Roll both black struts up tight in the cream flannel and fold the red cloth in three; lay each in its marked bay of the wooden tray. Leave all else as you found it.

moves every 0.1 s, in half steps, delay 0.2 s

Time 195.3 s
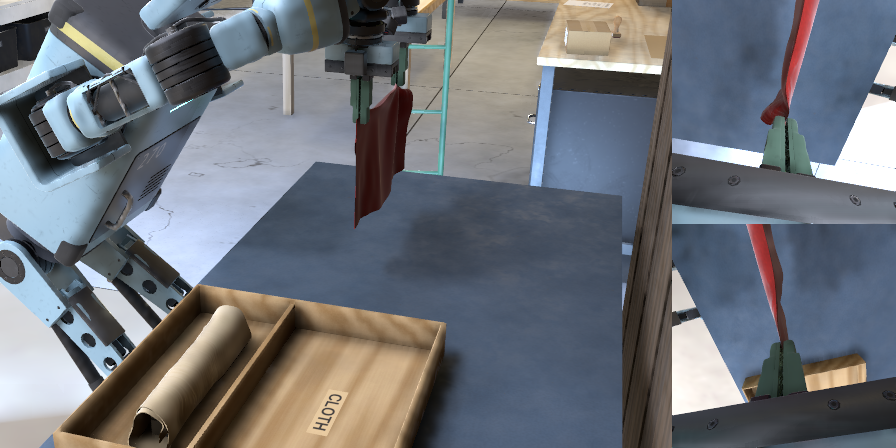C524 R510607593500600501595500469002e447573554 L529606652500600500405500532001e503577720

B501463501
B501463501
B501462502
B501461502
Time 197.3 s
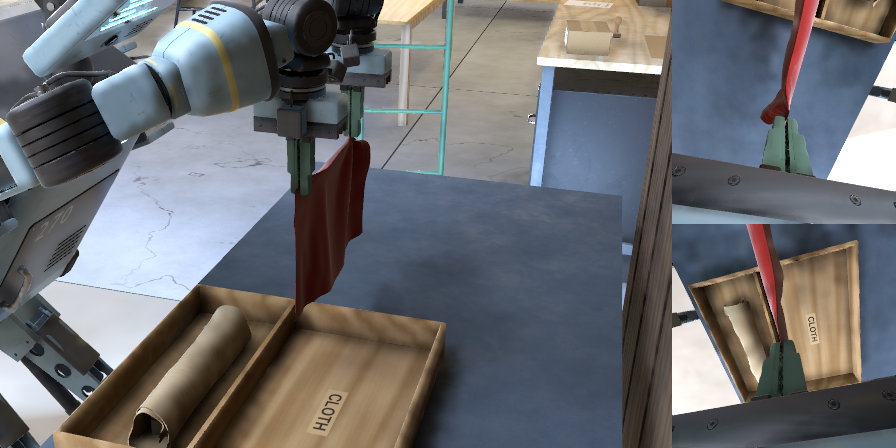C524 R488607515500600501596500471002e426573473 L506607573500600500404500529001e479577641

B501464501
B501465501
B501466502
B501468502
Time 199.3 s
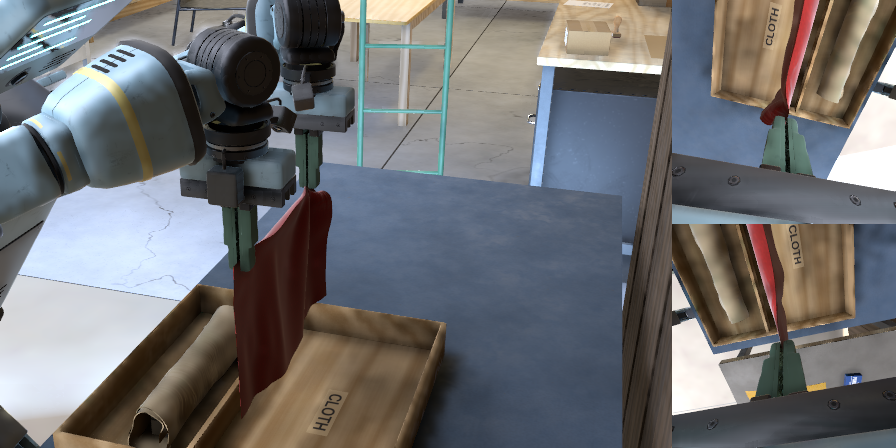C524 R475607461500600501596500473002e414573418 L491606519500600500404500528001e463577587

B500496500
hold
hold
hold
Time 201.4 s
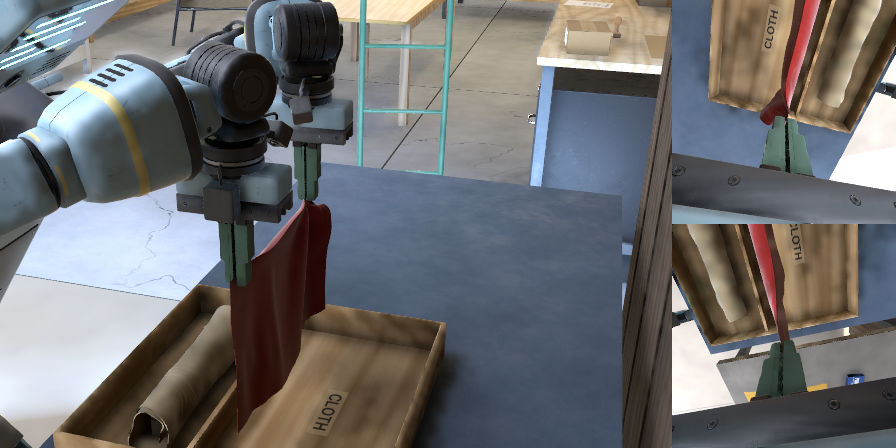C524 R474612460500600501596500473002e414575415 L491612519500600500404500528001e463580588

R520564497 L522564502e508524503
R537564487 L541564491
R554564480500500500500 L557562486
R564566479 L563566485
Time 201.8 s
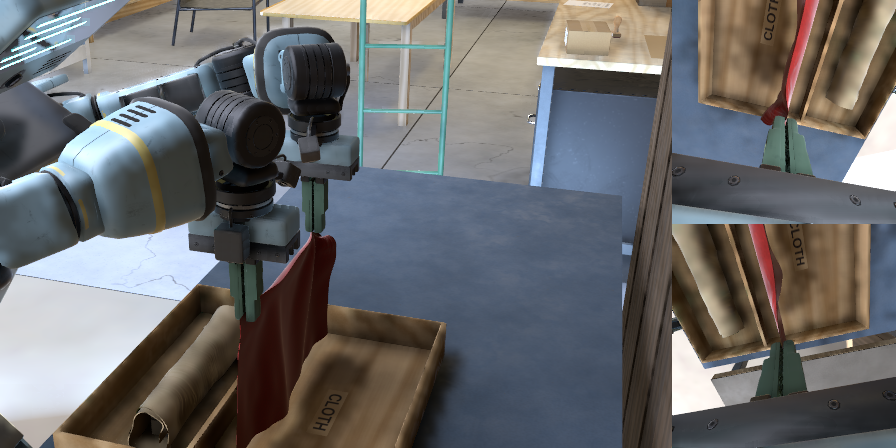C524 R476625463500600500596500472002e417581415 L494625522500600500404500529001e465587592

R566564479 L565564483
R560560480 L561560484
R552554480 L555554486
R543546483 L545546489
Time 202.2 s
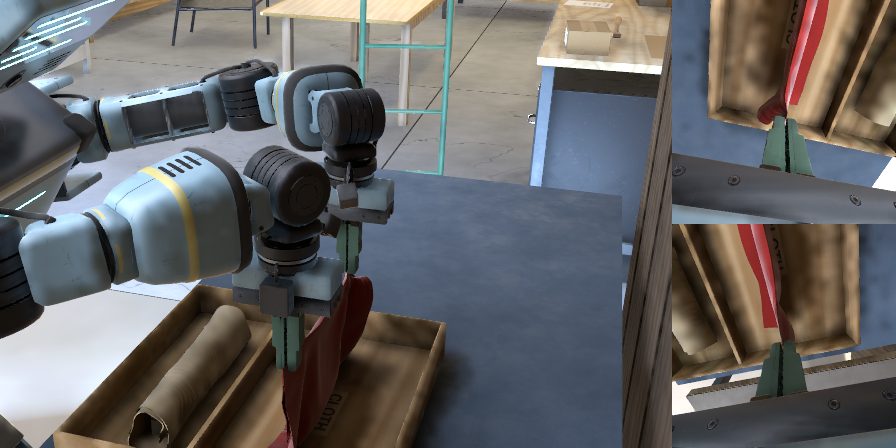C524 R489639460500600501596501472002e423589420 L506639518500600500404500529001e467594585

R531540488 L532538494
R508534495496500496500 L510532501500500496500e500508504
R486530501497500492500e484500471 L487530507499500492500
R468530506495500488500 L471530512497498486500
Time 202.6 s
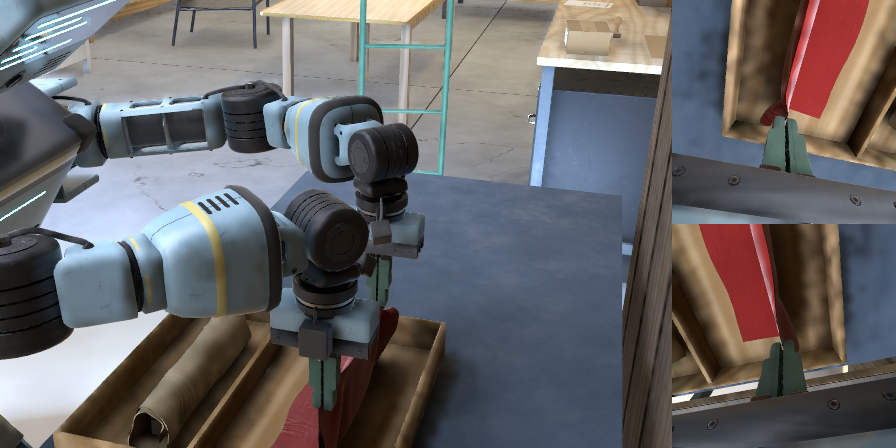C524 R498649457500600501596501472002e427596425 L515649516500600500404500529001e468600577

R459534509495502484500 L461538515495498482500
R453548511493502479500 L453550517495500480500
R449556510493500479500 L451556516495500480500
R451556511493500479500 L453556517495500480500
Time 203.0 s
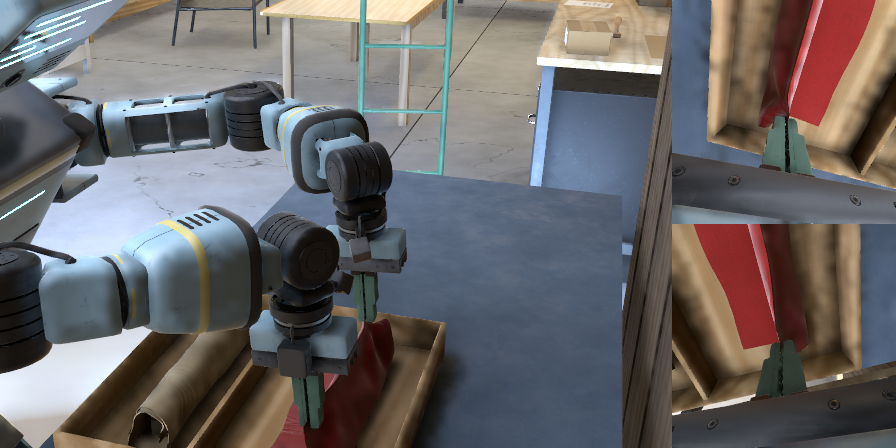C524 R492656459509600498596491472002e423596418 L510657517509600497404509528001e468601587

R457548509493500483500 L459550515495500482500
R467536508497500490500 L469536512
R478524504498502498512 L481524511500500498513
R488512499500502502500 L492512505
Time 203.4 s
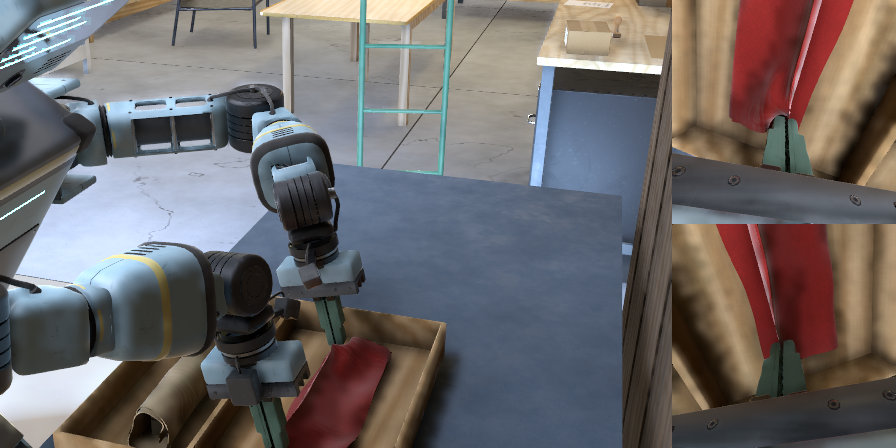C524 R482668461523597493593476473002e418599409 L499668520524597492407525528001e467606599

R496502500500500504520 L496502502502500502519
R498496502 L496494500
R496490504500500500504 L496490500500500502504
R490472503 L490474503
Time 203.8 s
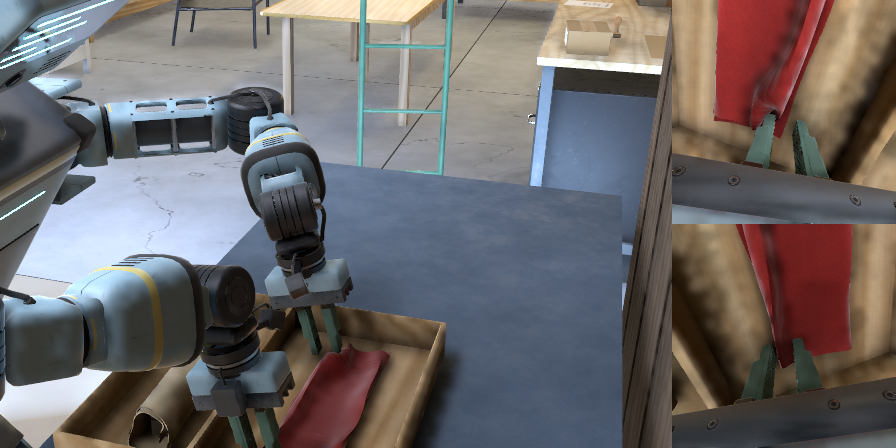C524 R479671462523597493593476472026e417600408 L497671522524597493407525528026e466607601

R488460503 L488460505
R492470503 L490470503
L496488500
hold
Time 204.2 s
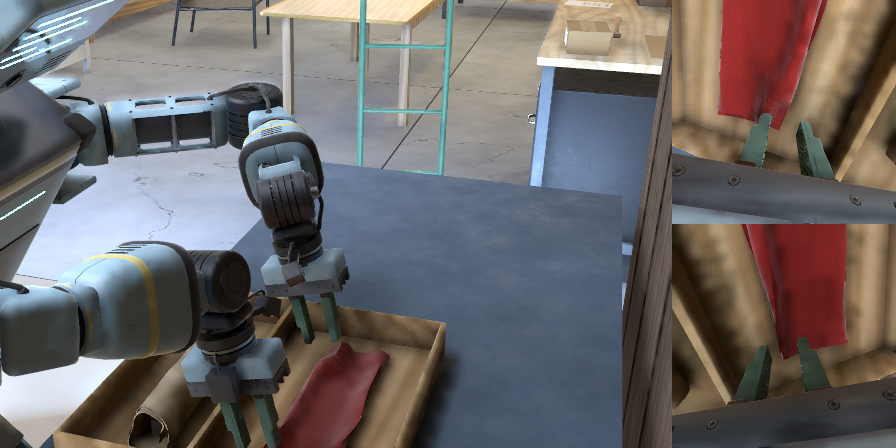C524 R477666462523597493593475472030e416597408 L495666522523597493407524528030e466605602

hold
R492470501502500504500 L494470502502500504500
R484438505503500508507 L484440505503500508507e498464498
R469416510503500510500e486452499 L470416506503500510500e496450502
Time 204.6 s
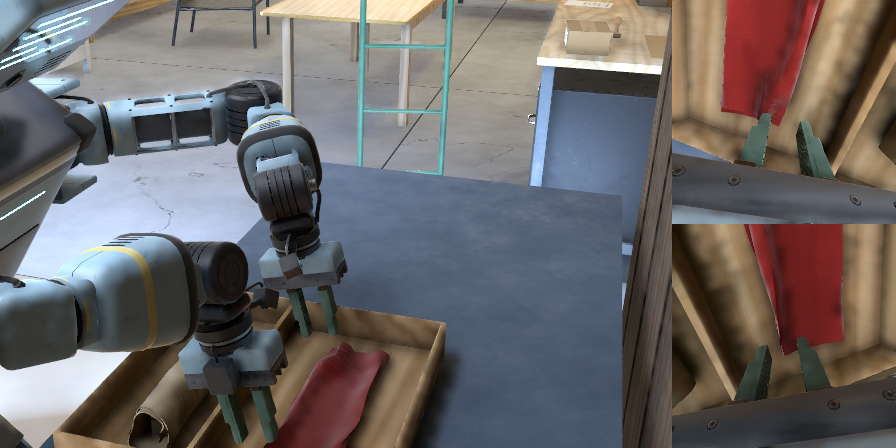C524 R477664463523597493593476472030e416596408 L494664522523597493407524528030e466605602

R455412517503500512520 L451410511503500510518
R438412526503500510500 L433414515503500510500
R420430530503500512533 L416430518503500512513
R411434534503500510500 L409436517503500510500
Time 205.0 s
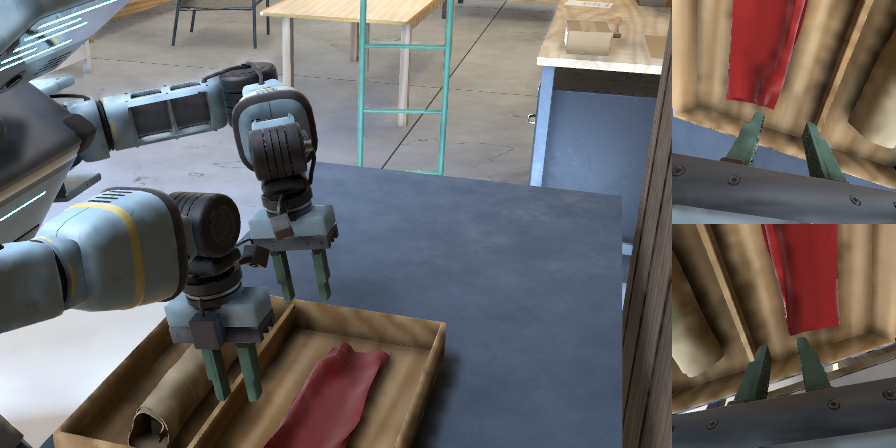C524 R471648465517598495594483472030e414588407 L488648523517598495406518528050e465596603

R411440536503500510524e480460499 L406442519503500510514e485462513
R419448532503500512500e484464503 L414450518503500512500
R430456527503500512514e486470503 L425456517503500512513
R444468522503500512500 L441468512503500512500
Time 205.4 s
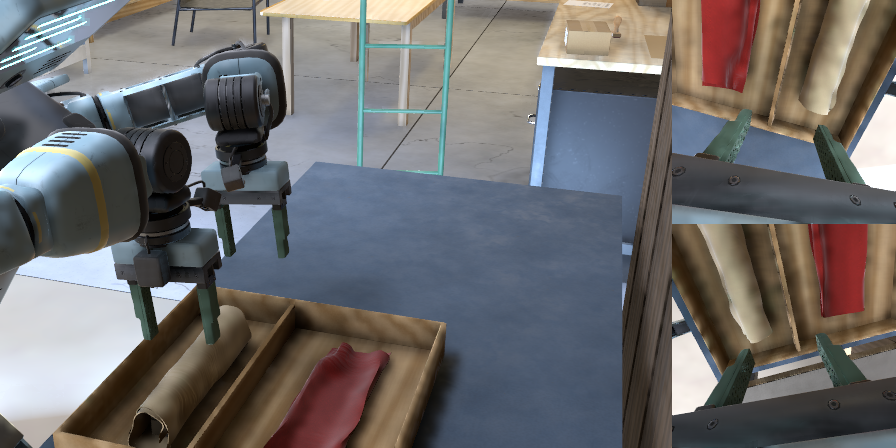C524 R453633472509600498595490471076e409580406 L469634528509600497405510529077e462588606

R459476517503500510500 L457476509503500510500
R477488510 L476486504
L492496501502500504500
R500500500500500502500
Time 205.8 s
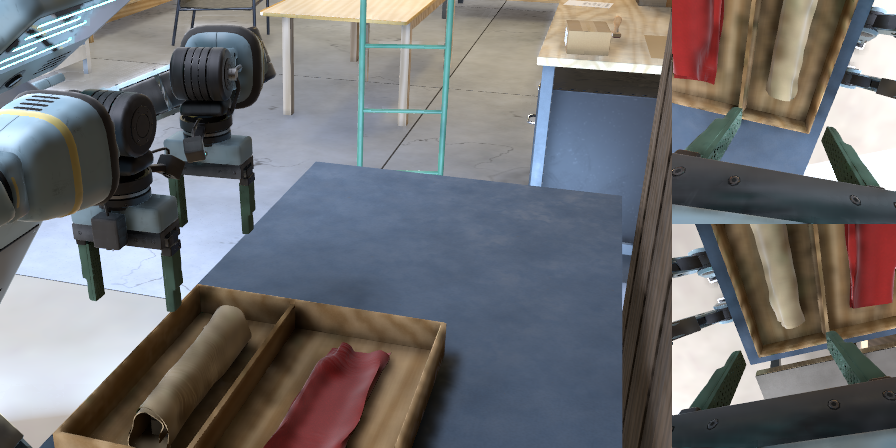C524 R440625476501600500596499471090e407575407 L456626530502600499404502529090e460584607

hold
hold
hold
hold
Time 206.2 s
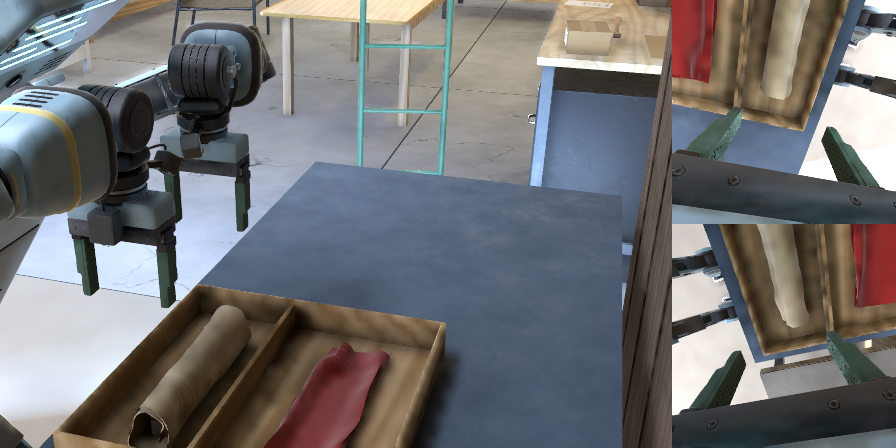C524 R439625477500600500596500471090e407574407 L455625531500600500404500529090e460584607

hold
hold
hold
hold
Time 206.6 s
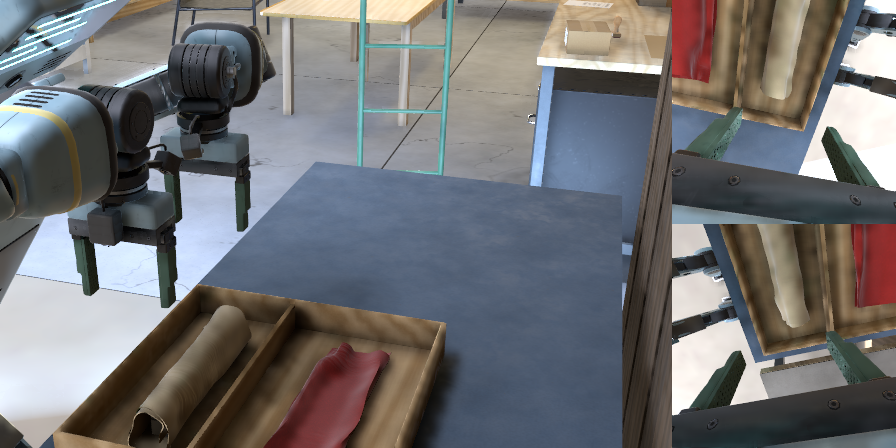C524 R439625477500600500596500471090e407575407 L455625531500600500404500529090e460584607

hold
hold
hold
